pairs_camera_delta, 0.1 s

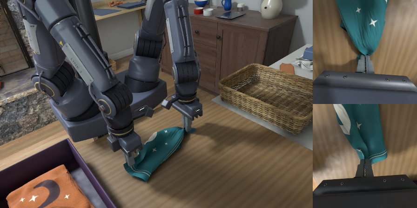R -80 172 693, 10 82 56, 61 40 -69, 2. L 112 85 833, 10 83 55, -55 -42 72, 2. Base. Camera 558, -10 -83 -55

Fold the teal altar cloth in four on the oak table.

R: position x=+0 y=+0 z=+0 rotation rx=-0.1 ry=-0.1 rz=+0.0 grip=+11 | L: position x=-1 y=-4 z=-3 rotation rx=+0.0 ry=+0.0 rz=-0.1 grip=+1
